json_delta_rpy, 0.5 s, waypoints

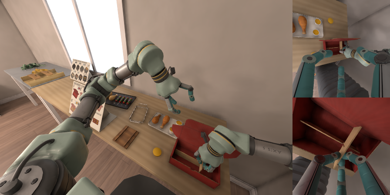R 445 -88 97, 8 0 -100, -2 -100 0, 0, tips 0 -10 146, 6 5 146, -6 4 146. L 467 91 390, 29 -50 -82, 41 -71 57, 64, tips 0 53 147, 29 -17 147, -29 -17 147. Base. Head 30 35. Camera 103 45 663, 71 41 -58, 50 -87 0

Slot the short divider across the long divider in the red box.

{"right": {"position": {"x": 0.3, "y": 0.8, "z": -14.4}, "thumb": {"thumb_x": 0.0, "thumb_y": 10.9, "thumb_z": -5.5}, "index": {"index_x": -12.1, "index_y": -7.9, "index_z": -7.8}, "middle": {"middle_x": 12.4, "middle_y": -8.4, "middle_z": -8.5}}, "left": {"index": {"index_x": 0.4, "index_y": -0.3, "index_z": -0.1}, "middle": {"middle_x": 0.3, "middle_y": 0.7, "middle_z": -0.1}}, "base": {"forward": 0.0, "left": -0.1, "turn_left": 0.0}, "head": {"pan": -0.1, "tilt": 0.0}}
